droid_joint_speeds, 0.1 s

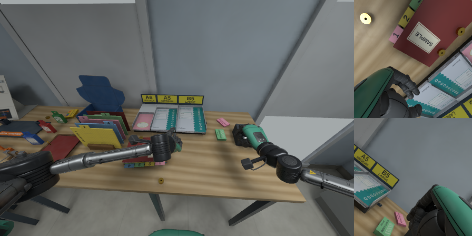R joints 32 83 -64 128 -33 -38 108, 480 -249 997, 63 10 -77, 76 13 64, 0, tips 21 44 80, 17 48 125, 6 44 75, -10 40 66, -22 39 60. L joints 53 38 -76 124 16 -81 -109, 475 43 1003, 98 -17 -14, 14 -2 99, 17, tips 15 -31 124, 24 -62 126, 6 -63 125, -10 -41 66, -22 -39 60. Torso joints 339. Base. Head 3 38. Camera 104 4 1406, 76 4 -65, 5 -100 0

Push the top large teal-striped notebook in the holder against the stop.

[0.00, 0.00, 0.00, 0.00, 0.00, 0.00, 0.00, 1.00, 0.000, 0.000, 0.000, 0.000, 0.000, 0.000, 0.000, 0.000, 0.000, 0.000, 0.000, 0.000, 0.000, 0.000, 0.000, 0.03, 0.01, 0.03, 0.07, 0.05, -0.07, -0.01, 0.55, -0.001, 0.053, 0.000, 0.000, -0.059, 0.007, 0.000, -0.051, 0.000, 0.000, 0.000, 0.000, 0.000, 0.000, 0.000, 0.000, 0.000, 0.000, 0.00, 0.00, 0.00]
